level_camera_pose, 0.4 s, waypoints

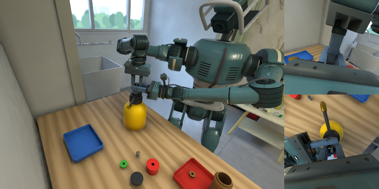R -5 297 586, 0 100 0, -97 0 24, 23. L -14 294 589, -97 0 24, 24 0 97, 23. Base. Camera 534, 4 50 87, 100 -7 0
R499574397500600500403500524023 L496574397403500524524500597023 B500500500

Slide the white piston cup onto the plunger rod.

R499574397500600500403500524033 L496574397403500524524500597017
